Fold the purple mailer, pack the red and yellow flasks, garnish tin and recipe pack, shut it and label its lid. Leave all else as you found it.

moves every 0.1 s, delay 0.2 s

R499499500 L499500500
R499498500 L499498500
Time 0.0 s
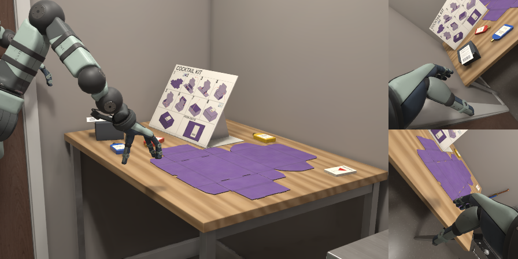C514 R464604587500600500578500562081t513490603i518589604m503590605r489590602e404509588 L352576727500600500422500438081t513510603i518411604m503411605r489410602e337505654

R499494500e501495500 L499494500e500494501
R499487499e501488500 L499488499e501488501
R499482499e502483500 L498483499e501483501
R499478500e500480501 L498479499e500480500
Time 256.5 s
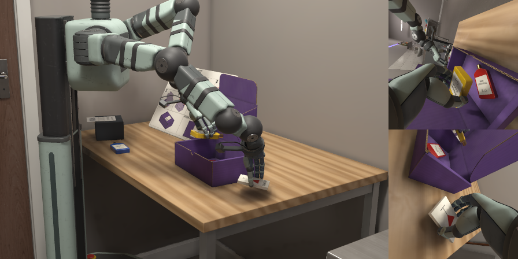C514 R544623595509600500524498597053t513505605i517571605m504571606r490564602e485539589 L511603651534593513461501592049t513491604i518430605m504429605r489437602e494503711

hold
hold
hold
L500513500e506516499
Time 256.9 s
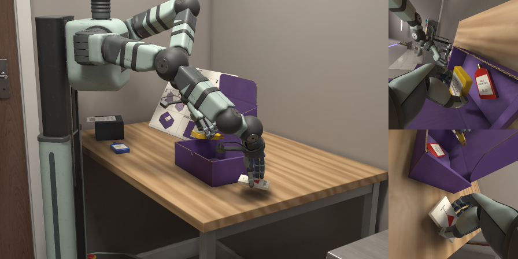C514 R544623595509600500524498597053t513505605i517571605m504571606r490564602e485539589 L511603651534593513461501592049t513491604i518430605m504429605r489437602e494504711

L502528499500499500500e512533500
L502532499e511535499
L500529501e509532501
L498523501e508529505
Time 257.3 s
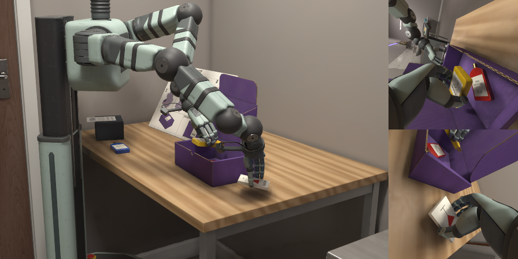C514 R544623595509600500524498597053t513505605i517571605m504571606r490564602e485539589 L512613650533593513461501592049t513491604i518430605m504429605r489437602e498514711

L498518501e505522504
L499512501
L499508501
L499506501
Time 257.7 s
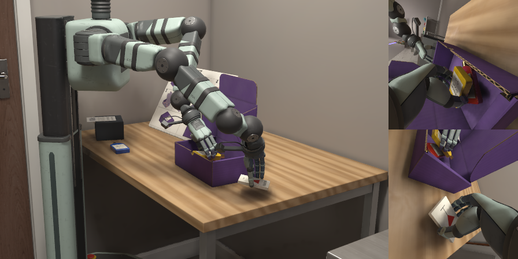C514 R544623596509600500524498597053t513505605i517571605m504571606r490564602e485539589 L512622650533593513461501592049t513491604i518430605m504429605r489437602e500524712

L499505501
L499503501
hold
hold
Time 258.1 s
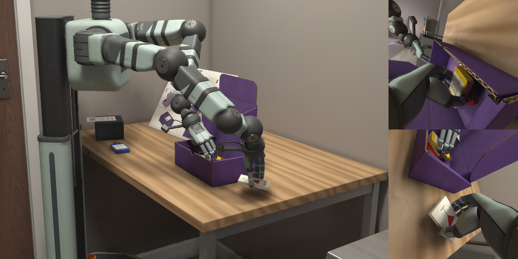C514 R544623595509600500524498597053t513505605i517571605m504571606r490564602e485539589 L512624650534593513461501592049t513491604i518430605m504429605r489437601e500525711

L499502501
L499504501
L499504501
hold
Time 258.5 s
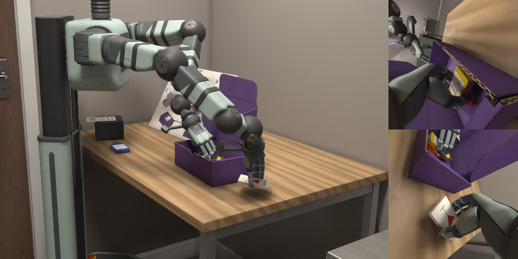C514 R544623595509600500524498597053t513505605i517571605m504571606r490564602e485539589 L512625650534593513461502592049t512491604i518430605m504429605r489437601e500526711

hold
hold
L499501502t500491499i500505500m500503500
Lt500499500i501500500m500501500
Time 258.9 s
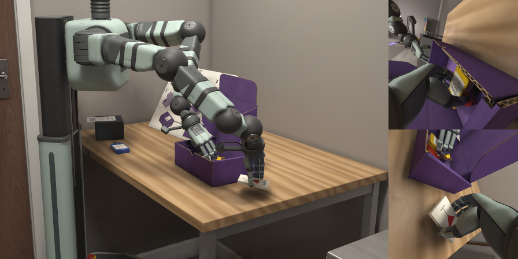C514 R544623596509600500524498597053t513505605i517571605m504571606r490564602e485539589 L512625650535593513461502592049t512491604i518430605m504430605r489437601e500526711

Lt500501500i500499500m500499500r500499500
L499500502
L499495502t500501500i499499500m500499500r500498500
L499488501i500499500m500499500r500497500
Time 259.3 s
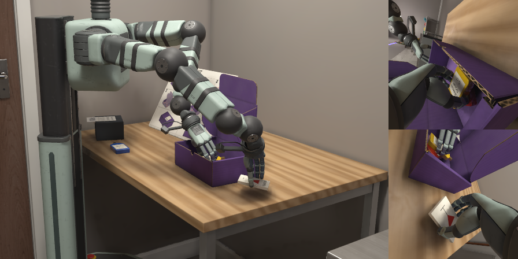C514 R544623595509600500524498597053t513505605i517571605m504571606r490564602e485539589 L512625650534593513461502592053t512493604i518428605m503428605r489437601e500526711

L499475501t500505500i500495500m500495500r500494500
L499464501t500508500i500492500m500492500r500488501
L499459501t500510500i500490500m500490500r500485501e497471510
L500459501i500494500m500494500r500488501e496472511
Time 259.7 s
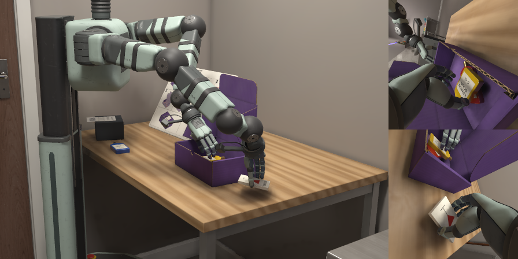C514 R544623595509600500524498597053t513505605i517571605m504571606r490564602e485539589 L512615650534593513461502592062t512498604i518423605m503423605r489430601e499518713

L499474501t500503500i500498500e497483506
L499491500r501497500
hold
hold
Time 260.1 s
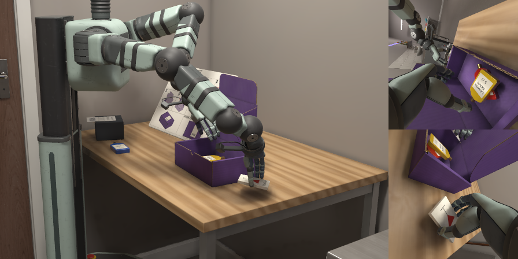C514 R544622596509600500524498597053t513505605i517571605m504571606r490564602e485539589 L512604650534593513461501592074t512504604i518417605m503418605r489418602e498510715

R491478505 L499477499
R481458509 L498454495500501501500
R467456512 L498446492501504506500
R455469515 L499447489502507511500e493477518
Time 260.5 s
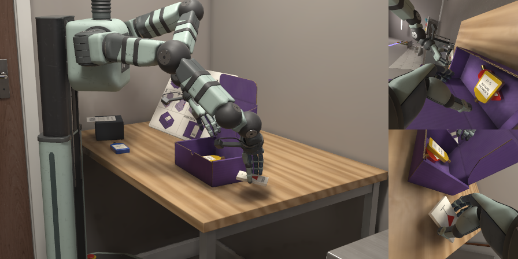C514 R539612598509600500524498597053t512505605i517571605m504571606r490564602e487525592 L512591648532594513462500593074t512504604i518417605m503418605r490417602e496503717

R453480521502502499500 L501449488502510514500
R456487528504505498500 L503452490502511515500
R462491538504507499500 L506452500502511514500
R470494546503508500500 L507453513501510513500
